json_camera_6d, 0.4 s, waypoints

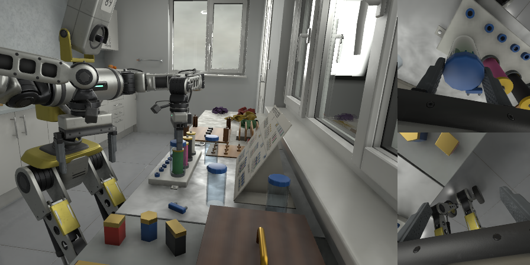R -271 73 664, -3 97 24, -72 14 -68, 110. L -74 42 980, -3 97 24, -20 -24 95, 59. Base. Camera 420, 3 -97 -24
{"right": {"position": [-0.271, 0.073, 0.664], "rotation": [0.690, 0.197, -0.697, -0.723, 0.144, -0.675], "gripper": 0.110}, "left": {"position": [-0.074, 0.042, 0.980], "rotation": [-0.980, 0.018, -0.198, -0.196, -0.241, 0.951], "gripper": 0.059}, "base": [0.000, 0.000, 0.000]}

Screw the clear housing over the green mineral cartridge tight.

{"right": {"position": [-0.270, 0.073, 0.664], "rotation": [0.690, 0.197, -0.697, -0.723, 0.145, -0.675], "gripper": 0.110}, "left": {"position": [-0.074, 0.042, 0.980], "rotation": [-0.768, -0.171, 0.617, 0.640, -0.171, 0.749], "gripper": 0.049}, "base": [0.000, 0.000, 0.000]}
